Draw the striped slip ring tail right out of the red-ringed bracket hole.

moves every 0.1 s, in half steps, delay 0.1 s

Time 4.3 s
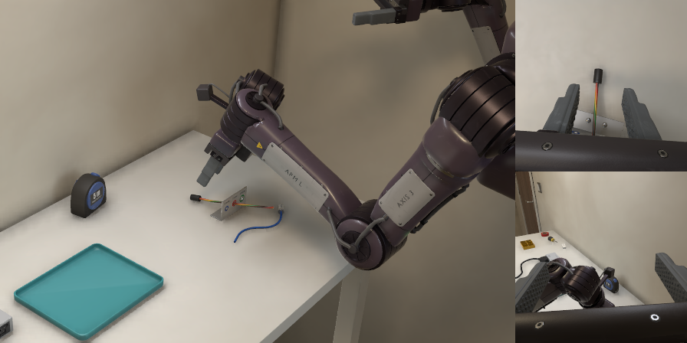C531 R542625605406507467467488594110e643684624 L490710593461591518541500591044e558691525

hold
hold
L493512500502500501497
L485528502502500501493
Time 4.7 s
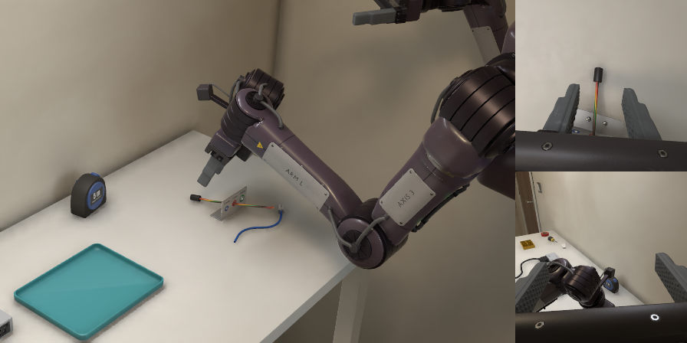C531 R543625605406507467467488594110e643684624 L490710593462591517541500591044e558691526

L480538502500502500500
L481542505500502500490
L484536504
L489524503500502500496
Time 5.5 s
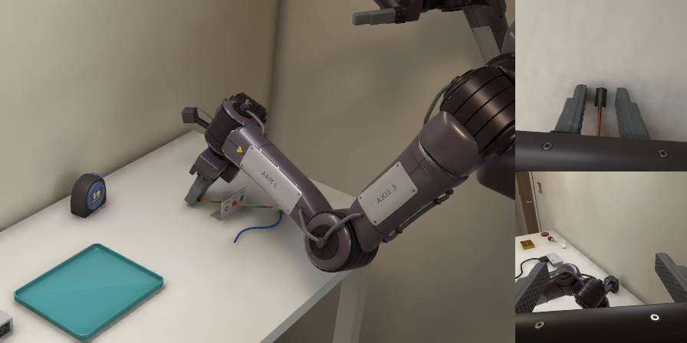C531 R542625605406507467467488594110e643684624 L483723595462591517542500591030e544687514

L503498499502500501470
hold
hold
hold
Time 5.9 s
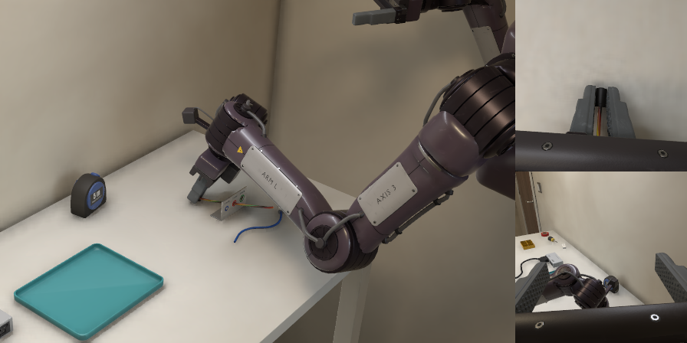C531 R542625605406507467467488594110e643684624 L483723595462591518542500591011e544687513

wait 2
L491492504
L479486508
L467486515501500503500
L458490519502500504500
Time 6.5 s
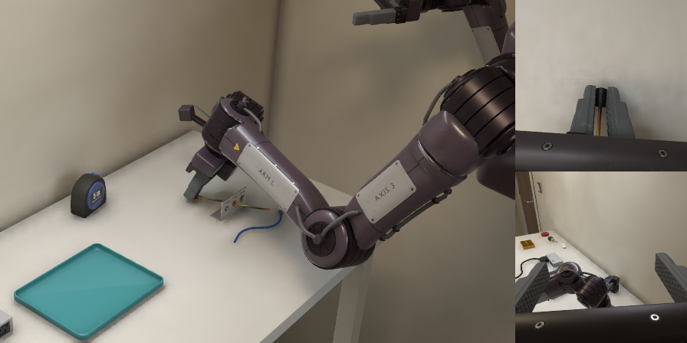C531 R543625605406507467467488594110e643684624 L481721596462591518542500591011e543685515

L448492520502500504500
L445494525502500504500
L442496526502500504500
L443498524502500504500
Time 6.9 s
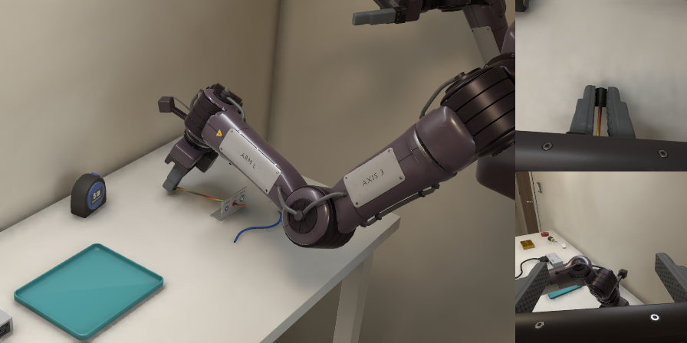C531 R542625605406507467467488594110e643684624 L470720601459590519542500591011e534678518

L451502519502500504500
L460506515502500504500
L475508510
L487506506501500503500
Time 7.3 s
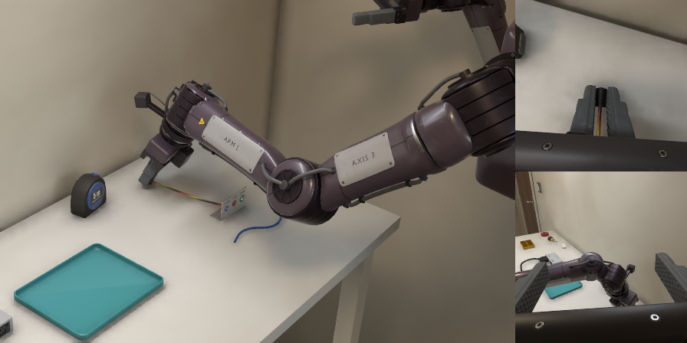C531 R542625605406507467467488594110e643684624 L458722606458588520542500591011e529670522

L496502502
hold
L503498499
hold
L503498499500500500521
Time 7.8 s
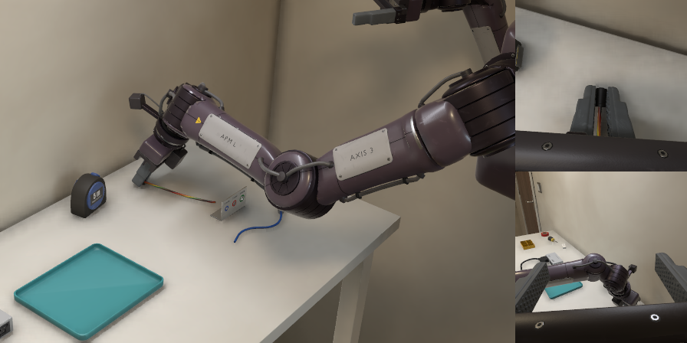C531 R542625605406507467467488594110e643684624 L455723607457588520542500591011e528669523

hold
hold
hold
hold
hold
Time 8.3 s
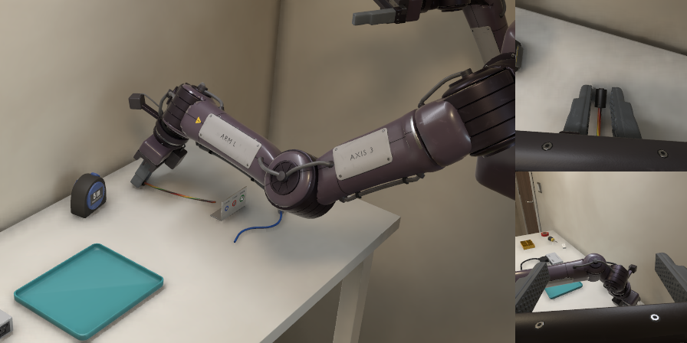C531 R542625605406507467467488594110e643684624 L455723607457588520542500591026e528669524

hold
hold
L505496499500500500508
L510482495
L517466492500500500506e505510499
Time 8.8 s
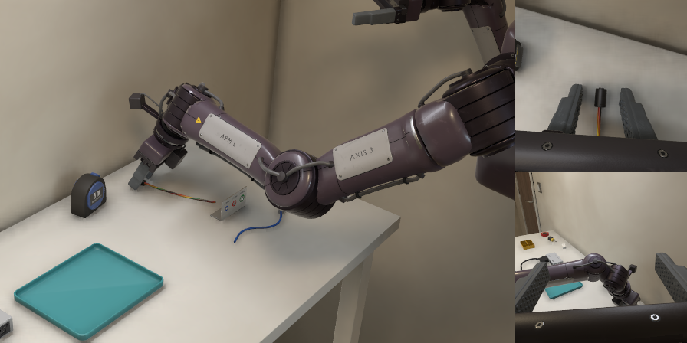C531 R542625605406507467467488594110e643684624 L456723607457588520542500591040e528669523

L526450488499502497500e511512502
L536438487499502497506
L537428485499500497500
L540424485498500496506
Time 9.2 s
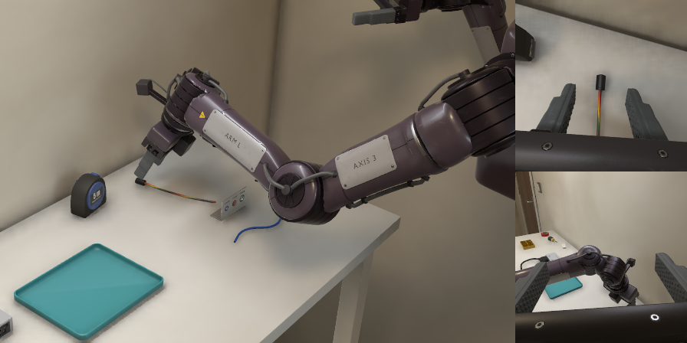C531 R542625605406507467467488594110e643684624 L461713605458588520542500591052e530672522

L537424485
L533432488497500498506
L528446489e539508554
L521458492e534508540
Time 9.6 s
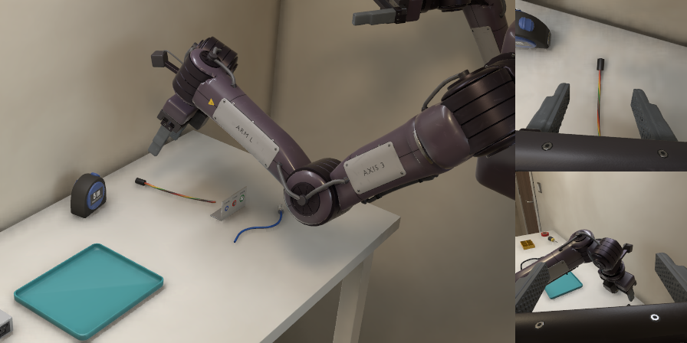C531 R542625605406507467467488594110e643684624 L468697601459589519542500591064e537675531

L515478495499498497500e516502519
L507492497
hold
hold
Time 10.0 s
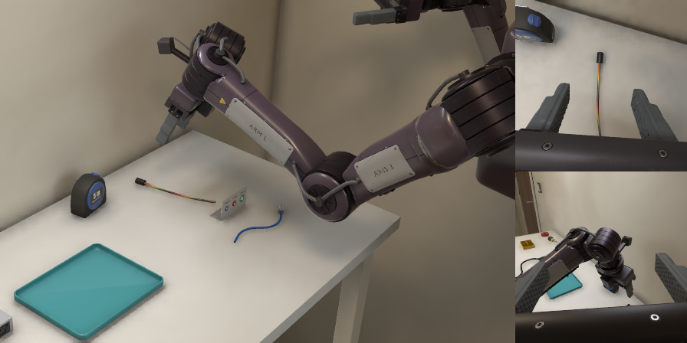C531 R543625605406507467467488594110e643684624 L471692600460590519542500591064e543677537

hold
hold
hold
hold
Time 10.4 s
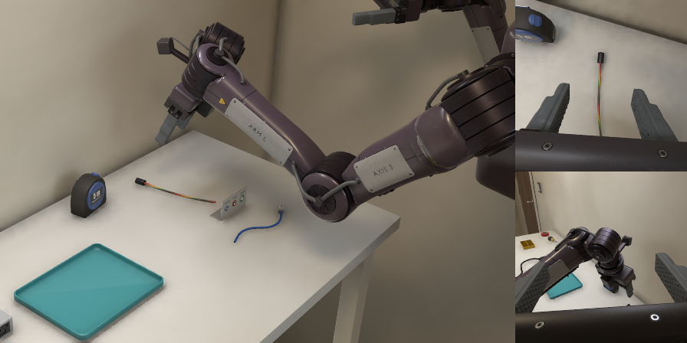C531 R542625605406507467467488594110e643684624 L471692600460590518542500591064e543677537

hold
hold
hold
hold
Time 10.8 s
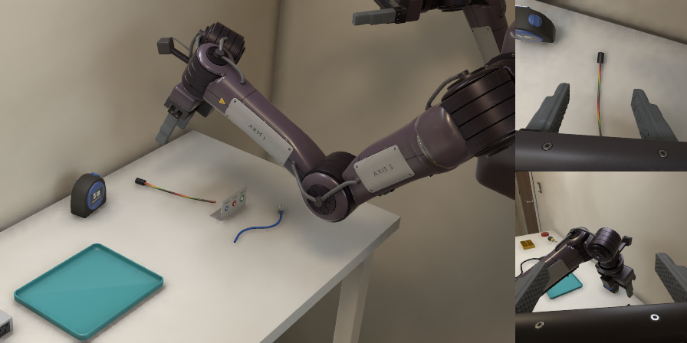C531 R542625605406507467467488594110e643684624 L471692600460590518542500591064e543677537

done
